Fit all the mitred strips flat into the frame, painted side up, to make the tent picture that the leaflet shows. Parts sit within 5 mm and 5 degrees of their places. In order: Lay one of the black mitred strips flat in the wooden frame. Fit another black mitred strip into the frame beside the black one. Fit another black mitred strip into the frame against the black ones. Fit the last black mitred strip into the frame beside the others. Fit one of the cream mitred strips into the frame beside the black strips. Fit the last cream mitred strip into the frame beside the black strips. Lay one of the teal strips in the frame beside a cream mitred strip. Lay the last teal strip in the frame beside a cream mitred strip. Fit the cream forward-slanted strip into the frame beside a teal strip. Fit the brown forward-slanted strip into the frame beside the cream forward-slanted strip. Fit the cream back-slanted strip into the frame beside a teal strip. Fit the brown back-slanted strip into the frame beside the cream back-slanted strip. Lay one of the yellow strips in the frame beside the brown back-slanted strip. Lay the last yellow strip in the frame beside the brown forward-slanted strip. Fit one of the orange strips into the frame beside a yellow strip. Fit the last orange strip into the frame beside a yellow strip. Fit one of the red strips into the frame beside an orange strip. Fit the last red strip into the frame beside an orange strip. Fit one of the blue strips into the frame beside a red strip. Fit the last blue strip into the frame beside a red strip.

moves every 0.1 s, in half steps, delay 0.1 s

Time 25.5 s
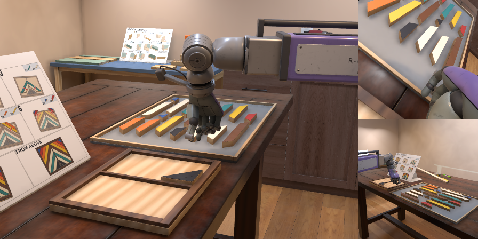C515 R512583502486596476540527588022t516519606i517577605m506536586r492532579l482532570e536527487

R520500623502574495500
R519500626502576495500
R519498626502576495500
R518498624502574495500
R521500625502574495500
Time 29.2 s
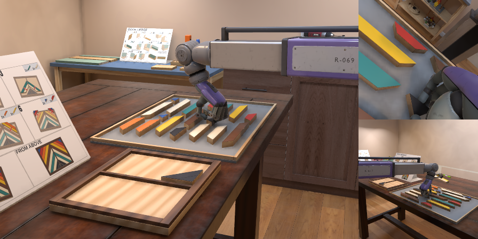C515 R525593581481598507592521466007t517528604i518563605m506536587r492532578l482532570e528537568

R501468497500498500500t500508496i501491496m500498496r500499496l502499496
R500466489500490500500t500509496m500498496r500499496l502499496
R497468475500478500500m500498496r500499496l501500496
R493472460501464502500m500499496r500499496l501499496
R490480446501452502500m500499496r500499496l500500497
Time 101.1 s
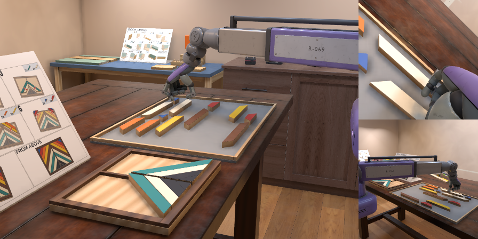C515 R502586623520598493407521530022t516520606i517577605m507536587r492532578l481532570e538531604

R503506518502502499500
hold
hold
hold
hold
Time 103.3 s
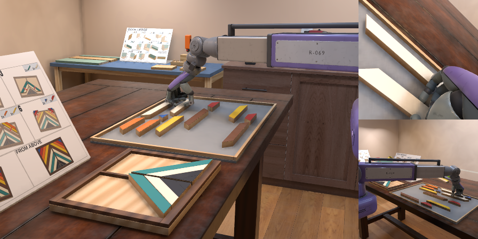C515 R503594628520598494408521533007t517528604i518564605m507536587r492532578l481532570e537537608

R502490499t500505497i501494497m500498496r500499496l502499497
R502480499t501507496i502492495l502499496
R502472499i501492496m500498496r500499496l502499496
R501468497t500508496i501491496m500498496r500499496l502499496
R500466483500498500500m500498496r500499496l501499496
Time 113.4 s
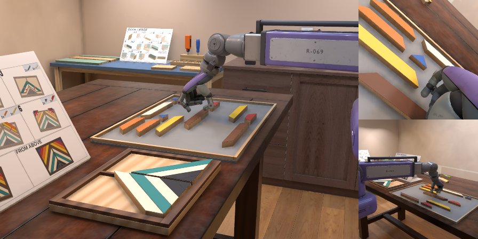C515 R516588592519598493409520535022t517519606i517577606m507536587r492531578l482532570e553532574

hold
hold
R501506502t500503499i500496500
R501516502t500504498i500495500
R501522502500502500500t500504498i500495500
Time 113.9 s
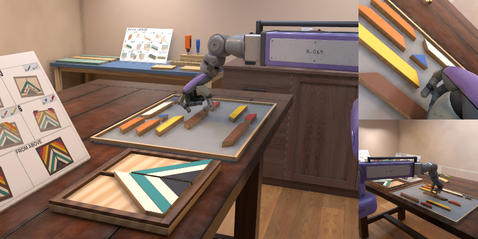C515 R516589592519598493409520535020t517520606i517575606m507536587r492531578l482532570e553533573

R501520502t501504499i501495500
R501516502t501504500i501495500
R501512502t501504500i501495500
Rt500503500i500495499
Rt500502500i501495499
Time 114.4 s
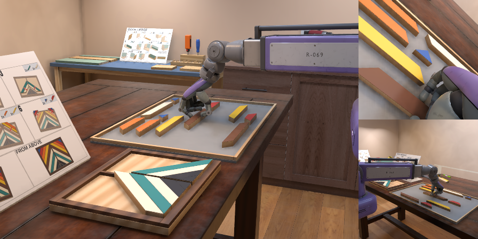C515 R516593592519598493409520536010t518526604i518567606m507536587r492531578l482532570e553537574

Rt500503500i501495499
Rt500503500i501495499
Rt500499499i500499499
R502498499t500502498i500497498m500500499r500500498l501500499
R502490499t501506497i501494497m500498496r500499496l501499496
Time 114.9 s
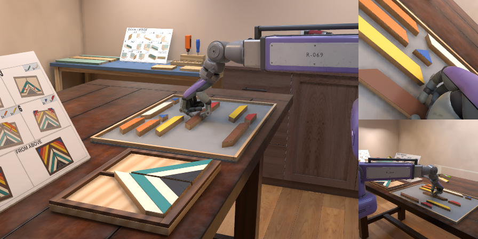C515 R516593592519598493409520536007t517527604i518563605m507536587r492531578l482532570e553537574

R502480499t501508497i501493497l502499496
R502474499m500498496r500499496l502499496
R501468497t500509495i501491496m500498496r500499496l502500496
R496466484500498500500t500509495m500498496r500499496l501499496
R491466465499494498500m500499496r500499496l501499496
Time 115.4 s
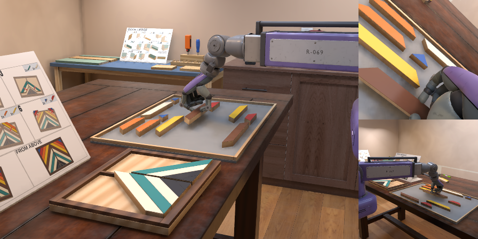C515 R516588592519598493409520536004t518529605i518562604m507534581r492530573l484531564e553533573

R483472440499490498500m500499496r500499496l500499496
R478478421499488498500m500499496r500499496
R470486396497484499500m500499496r500499496l500500498
R464492379497482499500m500499496r500499496l500501498
R463496371499480498500
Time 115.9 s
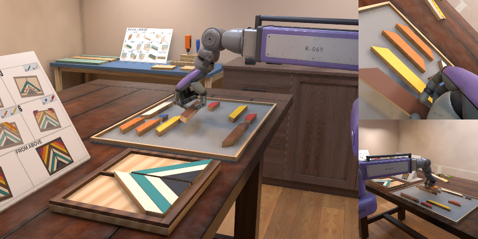C515 R510583573521598495406522526003t518529606i518562604m507532575r492528568l483530559e549528561

R464498370499480498500m500500497r500500497l500501499
R464498368497480499500
R462498369497480499500
R462498369497480499500i502492497m500501498r500501498
R462500369497480499500
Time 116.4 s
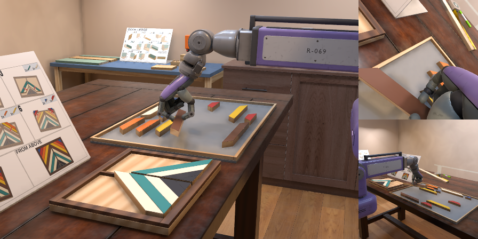C515 R501582543524597499403524511003t518529606i518562604m507532572r492528565l483531557e541527537

R462500369497480499500
R462500369497480499500
R462498369497480499500
R462498369499478498500
R462498369499480498500
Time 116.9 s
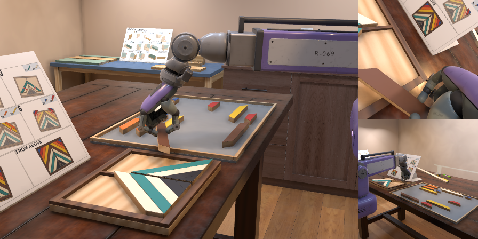C515 R490583507525597503404526493003t518530605i519563605m507533570r492529565l483531557e530527514

R462498369497480499500
R464498370497480499500
R463498371497480499500
R462500369500480500500
R463502371500480500500
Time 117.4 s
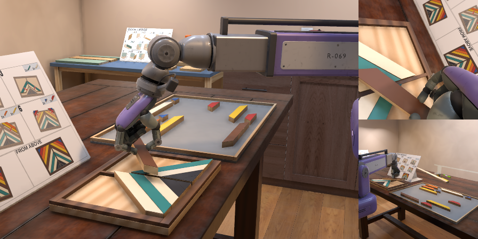C515 R480582474526596508407528476003t518530605i519563605m507533570r492529565l483531557e518527488

R469506388497482499500
R472506406497486499500
R480506431498490501500
R485504450498492501500t499509493i500492497r499500498
R494502472
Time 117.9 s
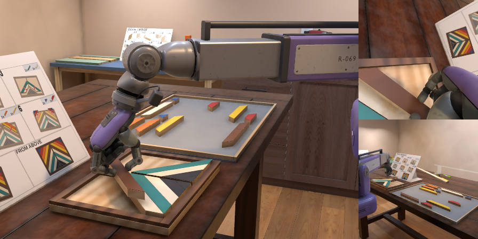C515 R473584450526596512411528465003t518530605i519563605m507533570r492529565l483531557e508528467

hold
hold
hold
hold
hold
R501498504
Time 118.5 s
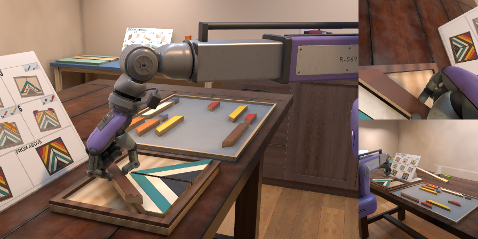C515 R472585448526596512411528463003t517530605i518563605m507533570r492529564l483531557e506528464

hold
R501496504
hold
hold
hold
R503506501505502507500
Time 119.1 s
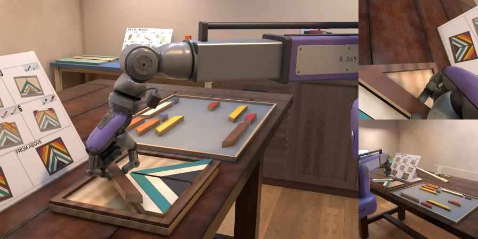C515 R472584448526596512411528463003t517530605i518563605m507533570r492529564l483531557e506528465

R504514499507502512500
R506518498506502510500
R506516500
R506510500
R510502498
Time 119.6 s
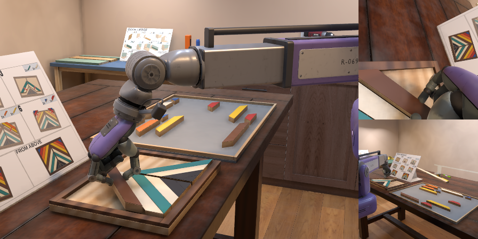C515 R472588448520597515409524466003t517530605i518563605m507533570r492529564l483531557e510532463

R510498494
R510498494
R507500495496500500500
R504502500493500498500
R501504504492500497500
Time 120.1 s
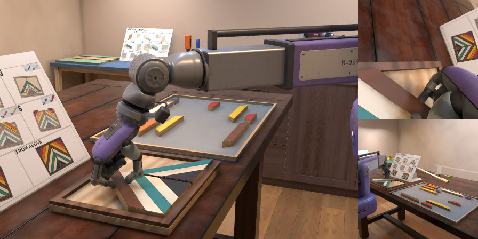C515 R474589446520597514409524465003t517530605i518564605m507533570r492529564l483531557e511532462

R502504506494500496500
hold
hold
hold
Rt501504497i501495498r500500499
R503500503t500500501i500499500r500500501l499500500
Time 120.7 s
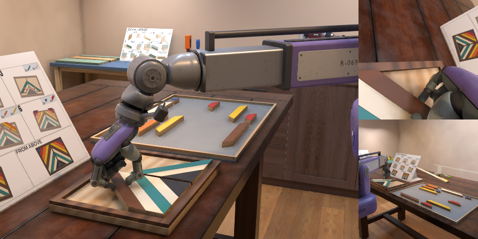C515 R474590447522597510410525464003t517530605i518564605m507533570r492529564l483531557e510533464

R503498503t500499500i500501500r499500500l499500500
R503496501r500500499l501500500
R503488501t500498500i500501500r500500499l501500500
R503482501t500498500i500501500
R503474503t500495500i499505500m500500501r500500501l500500501
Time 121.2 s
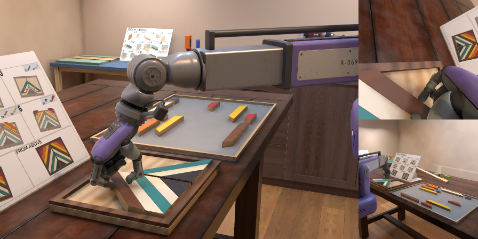C515 R474588447522597511410525464005t517529605i518566606m507533570r492529564l482531556e510533464

R502470506t499493500i499508500m500501508r500501507l500499505
R501474519498502501500t499491501i499510500m500502509r500501506l500500509
R501482536498504501500t499494501m500502509l500501510
R504488561500508500500m499503508r500501503l500501506
R506490581500510500500m499502507r500501503l500501504
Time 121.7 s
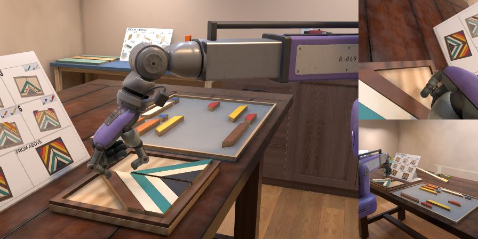C515 R474583451522597509409524466021t516520606i517577606m507534579r492530571l482531565e511528467

R506494605500514500500m500501506r499501503
R505496623501514502500r499501503l500501502
R507498633501516502500r499501503l500501502
R507498635500516500500
R507498633500516500500r500500502l501500502
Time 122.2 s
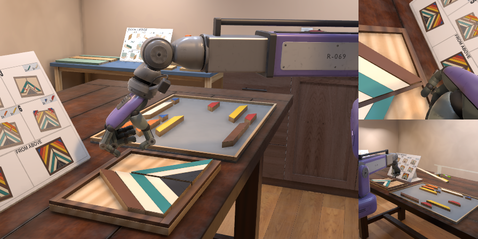C515 R476582479522597506405523477022t516519606i517577606m507536586r491531576l481532568e514527488

R507498633501516502500
R507498633503516501500
R507498633502518499500l500500501
R507498633502518499500
R507498633501516502500
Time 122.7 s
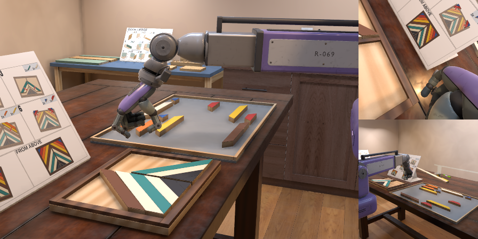C515 R477582512523597502403523491022t516519606i517577606m507536587r491531578l482532570e517527514

R507498633501516502500
R507498633501516502500
R507498633503516501500
R507498633503516501500
R506498631502516499500
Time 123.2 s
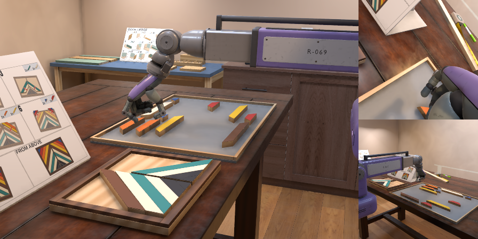C515 R479582545522598499403522505022t516519606i517577606m507536587r491531578l481532570e520528539

R507498633500516500500
R507498633501518502500
R508498632503518501500
R508498630503516501500
R508500630503516501500
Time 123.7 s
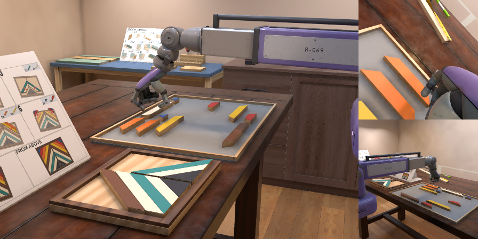C515 R481582578521598496404522519022t516519606i517577606m507536587r491531578l481532570e520528565

R507502633503516501500
R507506628503516501500
R506514616501514502500
R505520595501512502500
R504520571502510499500
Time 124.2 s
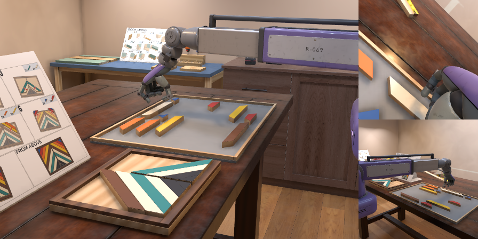C515 R482585609520598493407521531022t516519606i517577606m507536587r491531578l481532570e520529591

R504518548502506499500
R503510525
hold
hold
hold
hold
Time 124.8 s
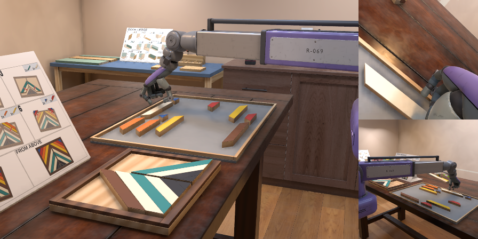C515 R483588618520598493409521535022t516519606i517577606m507536587r491531578l481532570e520532600

hold
R501498497
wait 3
R502506499t500503499i500496500
R500514500t501504498i501494499
R501520502
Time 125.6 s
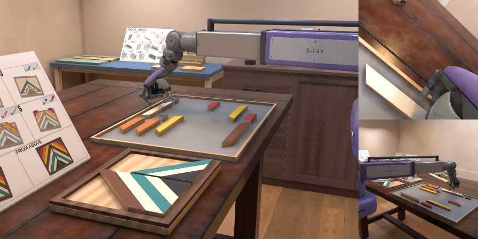C515 R483588618520598493409521535022t516519606i517577606m507536587r491531578l481532570e519533600

R503520501500502500500t501504499i501495500
R502516499t500504500i500495500
R502510499t500504500i500495500
R502504499i500495500
Rt501502500i501495500
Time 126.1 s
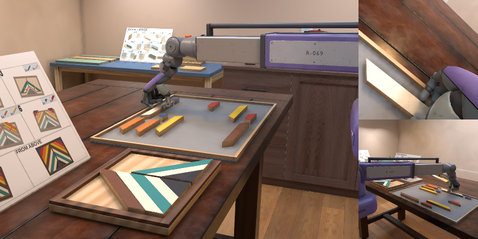C515 R482593618520598493409521535011t517526604i518568605m507536587r491531578l481532570e519537600

Rt501503500i501495499
Rt500503500i501495499
Rt500500499i500498499
Rt500503498i501496498m500500498r500499498l501500499
R502490499t500507496i501493496m500498496r500499496l502499496
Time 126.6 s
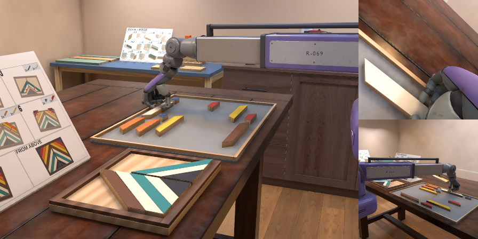C515 R482593618520598493409521535007t518528605i518563605m507536586r491531578l481532570e519537600

R502480499t500508497m500498496
R502472499t500508496i501491496m500498496r500499496l502500496
R501468497t501509495m500498496r500499496l502500496
R504466481500502500500m500498496r500499496l501500496
R504464462500506500500t500509495m500499496r500499496l501499496
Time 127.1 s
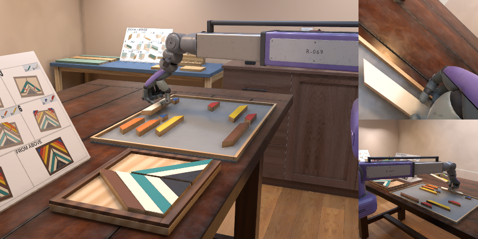C515 R482589618520598493409521535004t518529605i518562604m507533581r491530574l483531565e519533599

R508470437500510500500m500499496r500499496l500499496
R509478417499514498500m500499496r500499496l500500496
R511486391499520498500t500509494m500499496r500499496
R513490373497522499500m500499496r500500496
R514496364497524499500
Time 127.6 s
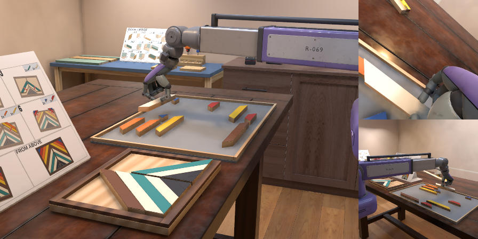C515 R483583604519598491412521543003t518529606i518562604m507532576r492529569l483530559e521528583

R514498364497524497500m500500497r500500497l501500499
R513498362497524497500
R512496365497524499500m500501498r500500497
R513498362497524499500
R513498362497524499500
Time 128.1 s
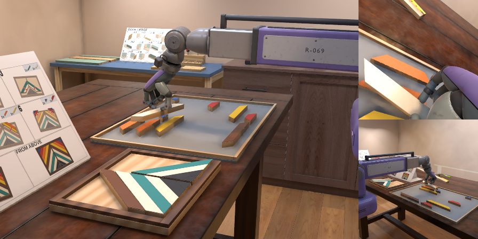C515 R486582566518597485425523562003t518529606i518563605m507531571r492528565l484531556e524527550

R513498362497524497500
R514498364497524497500
R514498364497524497500
R514498364497524499500
R513498362496524500500
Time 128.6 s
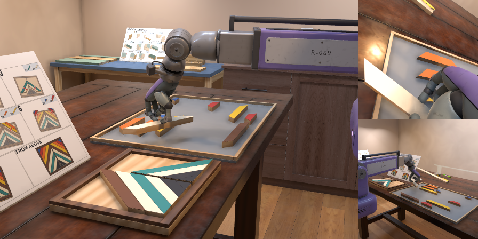C515 R489582531515597481440525576003t518529606i518563605m507532570r492528565l484531556e526527520

R514500364495522498500t500509493i501492497m500501499r500501498l500500501
R514502364495522498500
R512504366495522498500
R510506382496522500500
R509508402497518499500
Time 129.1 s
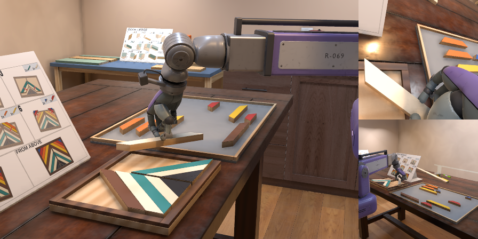C515 R491583496511596476456526586003t518530605i518563605m507533570r492529564l483531556e526527491

R508508426497512499500
R505506447497508499500
R502504473
R501502491497502499500
hold
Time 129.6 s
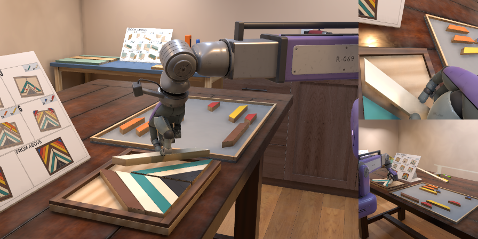C515 R493585479509596474466527590003t518530605i518563605m507533570r492529564l483531556e525529475

hold
hold
hold
R501498504
hold
hold
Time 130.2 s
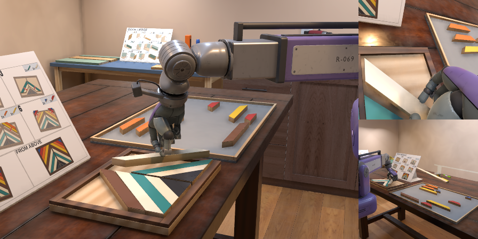C515 R492585479509596473466528590003t518530605i518563605m507533570r492529564l483531556e525529476

hold
R501508504499500498500
R501516504500500496500
R503520503
R504516500500498500500
R508510499500496500500
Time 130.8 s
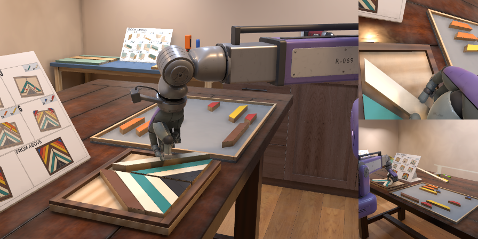C515 R493588479511596474467529590003t518530605i518563605m507533570r492529564l483531556e524531476

R512504498500494500500
R514500497500494500500
R511500496
R507500497500498500500
hold
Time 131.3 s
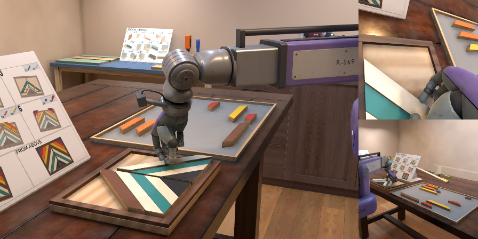C515 R495590478512596474463528589003t518530605i518563605m507533570r492529564l483531556e527533475

hold
R503500501t500505498i501496499r500500499
Rt499500500i500499500r500500501l500500499
Rt500499500i500501500r499500500l499500500
R504496500r500500499l500500501
R504488500t500498500i500501500r500500499l500500501
